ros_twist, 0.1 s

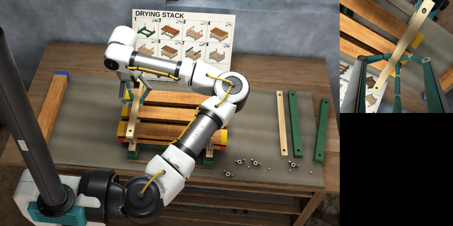R 520 -93 171, -1 -5 -100, 1 100 -5, 20, tips 0 -22 199, 10 10 197, -9 10 197. Base. Camera -348 -327 1302, 59 7 -81, 10 -99 -1

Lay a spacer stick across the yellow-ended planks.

twist: {linear: {x: 0.004, y: 0.000, z: -0.027}, angular: {x: 0.00, y: 0.00, z: 0.00}}
gripper: {position: 0.006}
thumb: {thumb_x: 0.000, thumb_y: 0.000, thumb_z: 0.000}
index: {index_x: 0.000, index_y: 0.000, index_z: 0.000}
middle: {middle_x: 0.000, middle_y: 0.000, middle_z: 0.000}
cmd_vel: {linear: {x: 0.000, y: 0.000}, angular: {z: 0.00}}
